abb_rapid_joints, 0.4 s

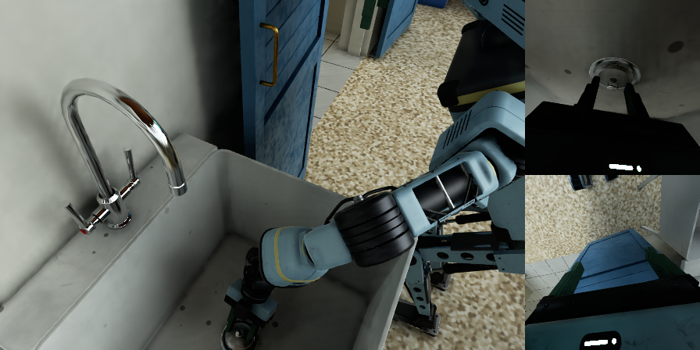R joints 162 -4 -73 65 -62 115 -99, 428 61 1111, 0 0 -100, 0 100 0, 110. L joints -34 118 14 87 65 -43 127, 446 656 575, 6 50 -87, -99 11 0, 44. Torso joints 243. Camera 247 922 1503, 31 -59 -74, -88 -48 1
T_ROB_R: MoveAbsJ [161.6,-3.5,-72.9,65.4,-61.5,115.2,-99.2], vmax, fine, tool0;
T_ROB_R: g_MoveTo 110.0;
T_ROB_L: MoveAbsJ [-33.8,117.6,13.9,86.5,65.1,-43.4,127.0], vmax, fine, tool0;
T_ROB_L: g_MoveTo 44.5;
Set_torso [243.3];

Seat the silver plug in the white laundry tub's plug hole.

T_ROB_R: MoveAbsJ [161.6,-3.5,-72.9,65.5,-61.5,115.2,-99.1], vmax, fine, tool0;
T_ROB_L: MoveAbsJ [-26.9,115.2,11.7,89.8,65.2,-46.8,124.3], vmax, fine, tool0;
